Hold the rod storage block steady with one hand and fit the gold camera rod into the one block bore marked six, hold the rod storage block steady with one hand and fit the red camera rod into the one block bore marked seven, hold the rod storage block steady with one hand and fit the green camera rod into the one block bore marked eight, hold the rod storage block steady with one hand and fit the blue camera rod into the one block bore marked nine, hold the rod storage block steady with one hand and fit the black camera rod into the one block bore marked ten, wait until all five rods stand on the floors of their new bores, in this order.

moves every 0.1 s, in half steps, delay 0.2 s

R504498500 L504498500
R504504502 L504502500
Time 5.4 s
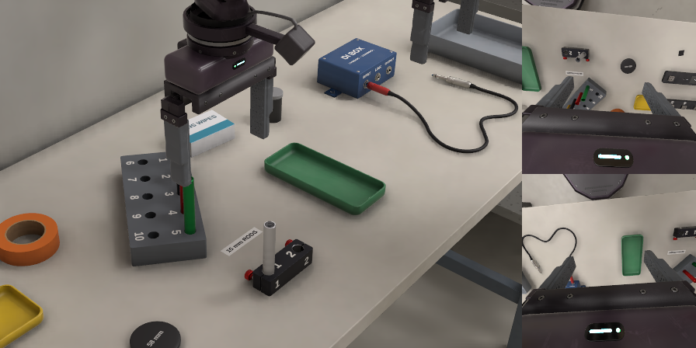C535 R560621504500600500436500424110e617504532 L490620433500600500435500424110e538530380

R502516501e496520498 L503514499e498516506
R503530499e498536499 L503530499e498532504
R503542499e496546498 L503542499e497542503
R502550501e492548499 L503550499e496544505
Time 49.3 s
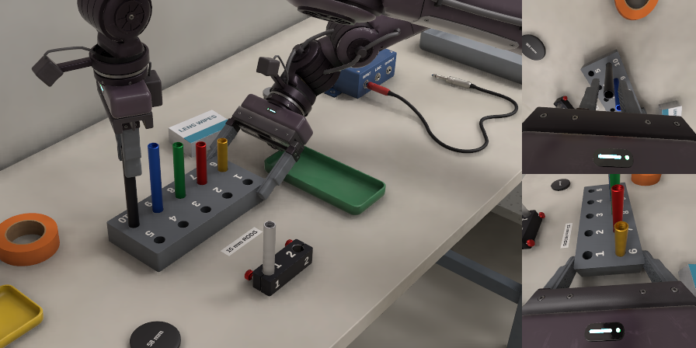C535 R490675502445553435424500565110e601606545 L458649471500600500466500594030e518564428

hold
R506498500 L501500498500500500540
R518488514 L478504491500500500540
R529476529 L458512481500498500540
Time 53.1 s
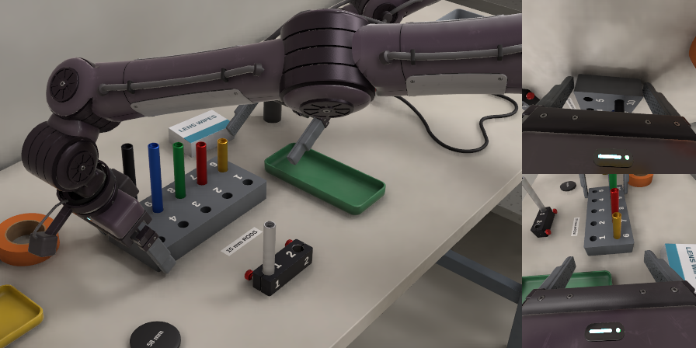C535 R500668513445553435424500564110e611599561 L459678466530589535424500564110e517593436

L507496499
L507496499499500502460
L507496499499500502490
L506496500500500500490
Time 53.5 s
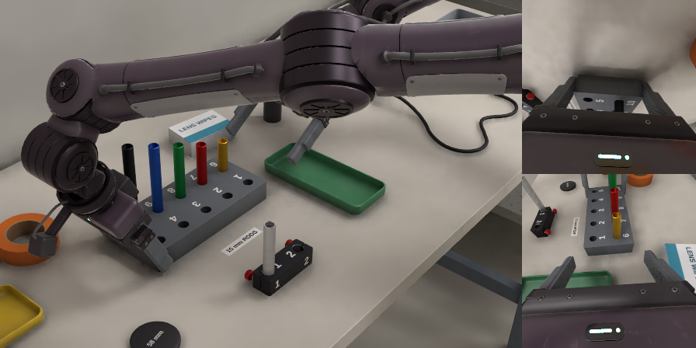C535 R500668513445553435424500564110e611599561 L459678466529589535424500564100e517593435

L506496500500500500490
hold
hold
hold
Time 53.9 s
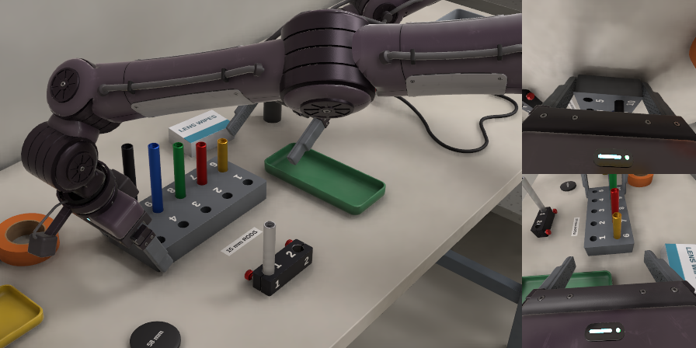C535 R500668513445553435424500564110e611599561 L459678466530589535424500565100e517593436

hold
L510496496499486502500
L516494492499474502500e494492448
L520492489497470501500e495486407
L520488489497470501500e501490392
L521486491500470500500
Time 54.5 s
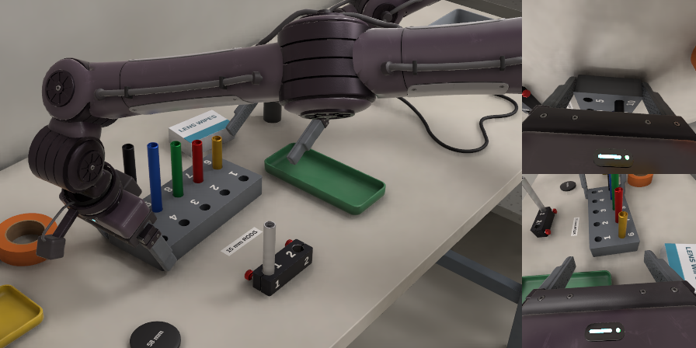C535 R500668514445553435424500565110e611599561 L461678465524590537416500555100e517591423

L522486494500470500500
L520484498503470499500
L518486499503470499500
L515490500504470500500
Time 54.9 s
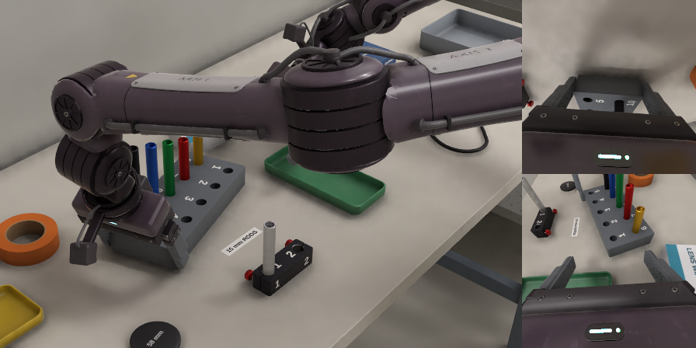C535 R499668513446553435424500564110e611599561 L464677463514591538406500534100e520591403

L516492498504470500500
L518494499506470500500
L517494501506472500500
L516496502506472500500
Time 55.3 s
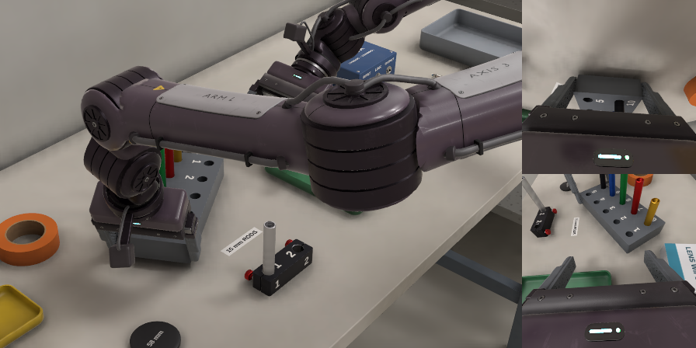C535 R500668513445553435424500564110e611599561 L466677463504591540401500510100e524591392

L516496504508470501500
L516498504508474501500
L514500504508480501514
L507498503506490502500
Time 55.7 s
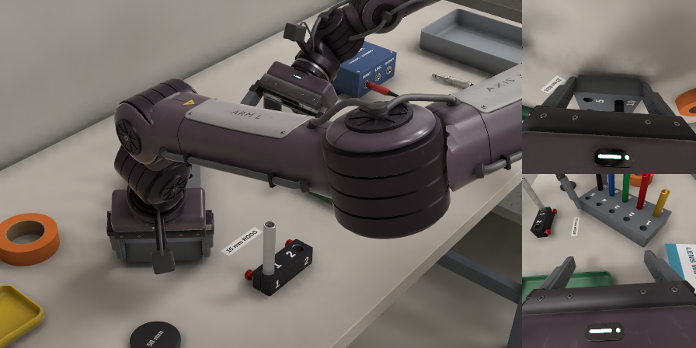C535 R500668513445553435424500564110e611599561 L469678463494590542401500487100e528591385

L504496500
hold
L504498500502500501500
hold
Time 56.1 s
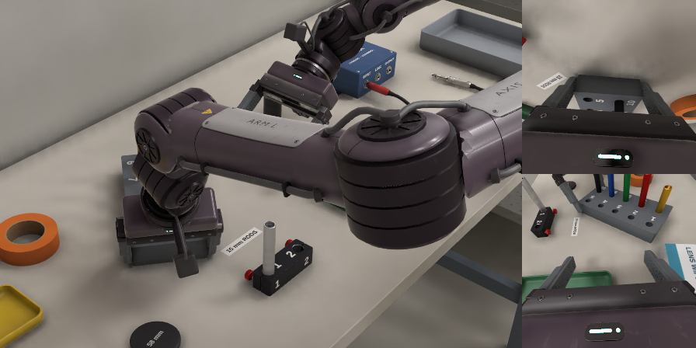C535 R500668513445553435424500564110e611599561 L470678464491589544402500480110e529591384

L503496497
L505476487
L507454479
L508438471
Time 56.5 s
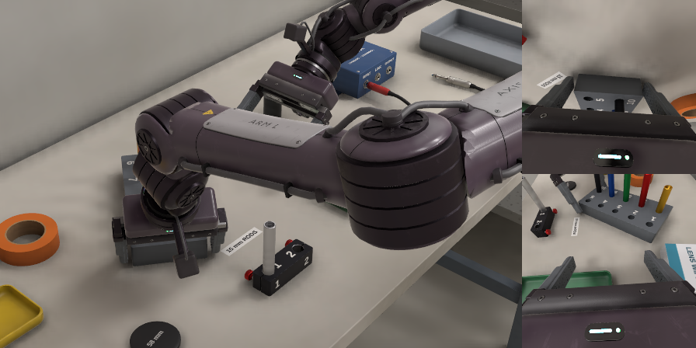C535 R500668513445553435424500564110e611599561 L470677463491589544402500480110e530590383

L510432470
L510442472
L507458479
L505478487
